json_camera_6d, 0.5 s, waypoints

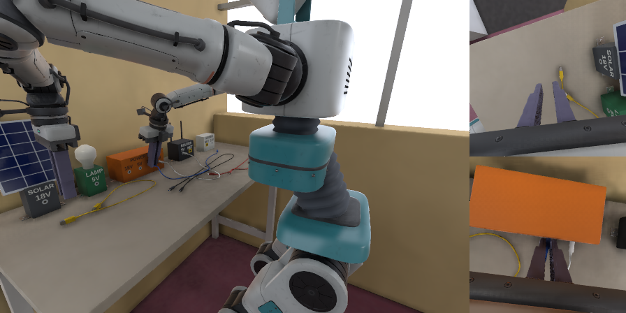R -340 27 892, -29 85 44, 49 -26 83, 9. L -408 84 526, -2 95 30, -79 -20 58, 21. Base. Camera 352, 2 -95 -30
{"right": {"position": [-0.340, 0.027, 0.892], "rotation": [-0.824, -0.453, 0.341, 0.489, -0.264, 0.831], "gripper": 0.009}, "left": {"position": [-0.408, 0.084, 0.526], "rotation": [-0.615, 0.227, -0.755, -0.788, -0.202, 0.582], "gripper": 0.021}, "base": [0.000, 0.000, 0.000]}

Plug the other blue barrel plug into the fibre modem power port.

{"right": {"position": [-0.337, 0.026, 0.890], "rotation": [-0.824, -0.452, 0.342, 0.488, -0.261, 0.833], "gripper": 0.021}, "left": {"position": [-0.409, 0.084, 0.526], "rotation": [-0.615, 0.227, -0.755, -0.788, -0.202, 0.582], "gripper": 0.021}, "base": [0.000, 0.000, 0.000]}
